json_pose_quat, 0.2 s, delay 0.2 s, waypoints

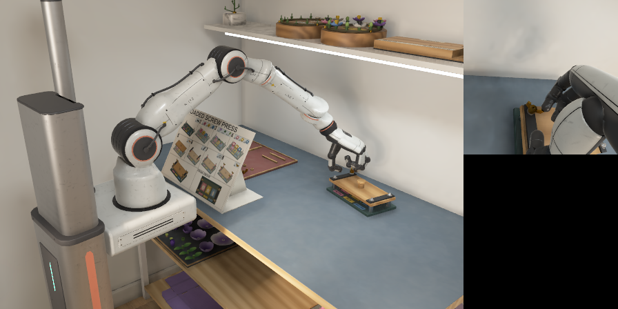R 827 -209 67, 3 -2 -100, 68 -73 3, 22, tips 24 37 155, 24 98 157, 9 62 105, -14 57 94, -30 56 84. Base. Camera -556 -1075 799, 62 68 -38, 74 -68 -1
{"arm": {"position": [0.827, -0.209, 0.067], "rotation": [0.015, 0.930, 0.368, 0.008], "gripper": 0.022, "thumb": [0.024, 0.037, 0.155], "index": [0.024, 0.098, 0.157], "middle": [0.009, 0.062, 0.105], "ring": [-0.014, 0.057, 0.094], "little": [-0.030, 0.056, 0.084]}, "base": [0.000, 0.000, 0.000]}

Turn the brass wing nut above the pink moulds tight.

{"arm": {"position": [0.818, -0.179, 0.066], "rotation": [0.016, 0.929, 0.371, 0.007], "gripper": 0.021, "index": [0.023, 0.094, 0.156], "little": [-0.030, 0.055, 0.084]}, "base": [0.000, 0.000, 0.001]}
